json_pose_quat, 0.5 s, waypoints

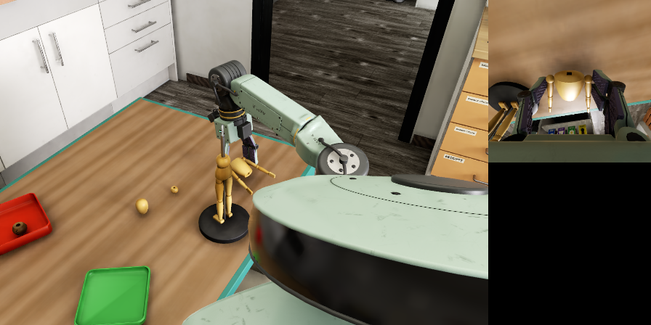R 821 -80 51, -13 -8 -99, 48 -88 1, 76. Base. Camera 2 191 741, 74 -26 -62, -32 -95 1
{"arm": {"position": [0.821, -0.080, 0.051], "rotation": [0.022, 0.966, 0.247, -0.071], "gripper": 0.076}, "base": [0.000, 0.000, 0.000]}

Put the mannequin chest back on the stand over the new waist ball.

{"arm": {"position": [0.821, -0.019, 0.165], "rotation": [-0.037, 0.948, 0.245, 0.199], "gripper": 0.068}}
